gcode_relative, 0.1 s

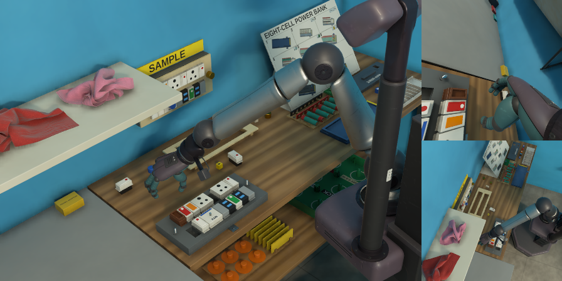R 414 474 86, 27 -7 -96, 32 95 2, 58, tips 15 10 124, 24 83 125, 7 83 125, -10 41 65, -21 39 59. Base. Camera -785 955 1148, 73 -38 -57, -50 -87 -5

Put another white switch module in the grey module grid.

G91 G1 X14.4 Y5.6 Z0.9 A1.5 B-1.3 C5.0 S58.0
